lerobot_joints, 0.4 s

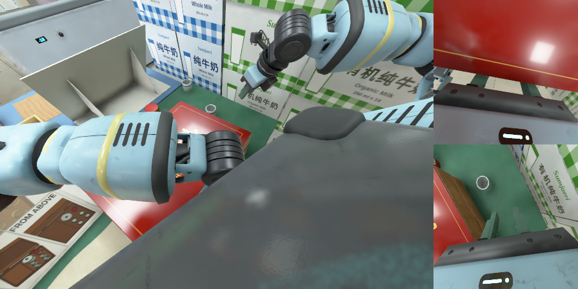R joints -27 98 59 129 77 -70 46, 461 -371 163, 41 2 -91, 6 -100 0, 32. L joints 124 -10 -101 112 90 -76 142, 255 -110 79, -3 -1 -100, 35 -94 0, 60. Torso joints 357. Base. Head -36 58. Camera 187 -41 493, 42 -31 -85, -59 -80 0
{"right_j1.pos": -27.3, "right_j2.pos": 98.1, "right_j3.pos": 58.8, "right_j4.pos": 129.5, "right_j5.pos": 76.6, "right_j6.pos": -70.4, "right_j7.pos": 46.1, "right_grip.pos": 29, "left_j1.pos": 124.5, "left_j2.pos": -10.4, "left_j3.pos": -101.1, "left_j4.pos": 111.8, "left_j5.pos": 90.2, "left_j6.pos": -76.0, "left_j7.pos": 141.8, "left_grip.pos": 54, "t1.pos": 356.6, "forward.pos": 0.0, "left.pos": 0.0, "turn_left.pos": 0.0, "pan.pos": -36.5, "tilt.pos": 58.1}

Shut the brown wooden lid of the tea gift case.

{"right_j1.pos": -27.4, "right_j2.pos": 98.1, "right_j3.pos": 58.7, "right_j4.pos": 129.2, "right_j5.pos": 76.6, "right_j6.pos": -70.2, "right_j7.pos": 45.9, "right_grip.pos": 29, "left_j1.pos": 123.7, "left_j2.pos": -13.9, "left_j3.pos": -105.8, "left_j4.pos": 110.2, "left_j5.pos": 86.0, "left_j6.pos": -75.3, "left_j7.pos": 144.6, "left_grip.pos": 49, "t1.pos": 356.4, "forward.pos": -0.2, "left.pos": 0.0, "turn_left.pos": 0.0, "pan.pos": -36.5, "tilt.pos": 58.2}
